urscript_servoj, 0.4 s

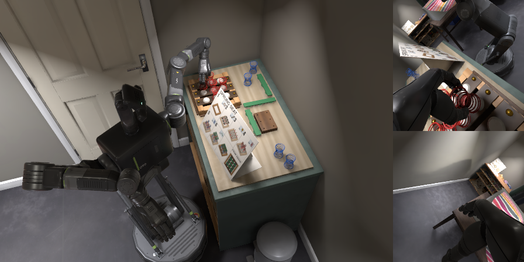R joints -10 146 39 113 -63 58 -125, 397 -174 463, 0 0 -100, 100 0 0, 96, tips 15 -12 123, 21 106 124, 4 106 125, -13 107 122, -28 104 102. L joints 86 141 -109 39 128 -111 -146, -260 648 173, 0 0 -100, -71 70 0, 40, tips 15 -19 125, 24 -74 126, 7 -75 125, -10 -43 56, -22 -42 51. Torso joints 369. Base. Camera 890 -346 1607, -49 38 -79, 69 72 -8
servoj([-0.1723, 2.5468, 0.6738, 1.9804, -1.0951, 1.0113, -2.1763]) # right
rq_move(0) # right
set_thumb([0.015, -0.012, 0.123]) # right
set_index([0.021, 0.106, 0.124]) # right
set_middle([0.004, 0.106, 0.125]) # right
set_ring([-0.013, 0.107, 0.122]) # right
set_little([-0.028, 0.104, 0.102]) # right
servoj([1.5059, 2.4556, -1.8955, 0.6834, 2.2357, -1.9329, -2.5539]) # left
rq_move(149) # left
set_thumb([0.015, -0.019, 0.125]) # left
set_index([0.024, -0.074, 0.126]) # left
set_middle([0.007, -0.075, 0.125]) # left
set_ring([-0.010, -0.043, 0.056]) # left
set_little([-0.022, -0.042, 0.051]) # left
set_torso([0.369])
set_base([0.000, 0.000, 0.0000])

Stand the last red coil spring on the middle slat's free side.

servoj([-0.1716, 2.5458, 0.6734, 1.9810, -1.0954, 1.0115, -2.1762]) # right
servoj([1.5402, 2.4455, -1.9153, 0.6679, 2.2100, -1.9204, -2.5705]) # left
rq_move(189) # left
set_thumb([0.016, -0.033, 0.122]) # left
set_index([0.023, -0.067, 0.124]) # left
set_middle([0.006, -0.067, 0.123]) # left
set_ring([-0.011, -0.042, 0.056]) # left
set_little([-0.021, -0.041, 0.052]) # left
set_base([0.000, 0.000, 0.0001])
